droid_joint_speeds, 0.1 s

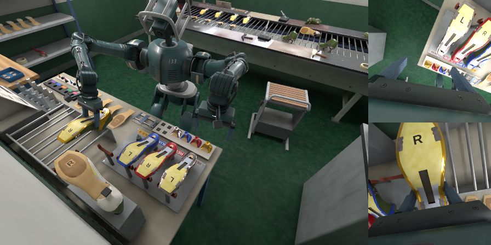R joints 122 30 -117 87 101 -72 63, 571 -165 1003, 34 -4 -94, -18 -98 -2, 63. L joints 133 38 -128 51 121 -104 6, 535 393 1126, 0 0 -100, 0 -100 0, 110. Torso joints 315. Base. Camera 969 433 1620, -65 -22 -72, -35 94 3

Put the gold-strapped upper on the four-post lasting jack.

[0.03, -0.43, 0.04, 0.37, -0.39, 0.10, 0.84, 0.53, 0.00, -0.01, 0.00, 0.00, 0.00, 0.00, 0.00, 0.00, -0.001, 0.000, 0.000, 0.00]
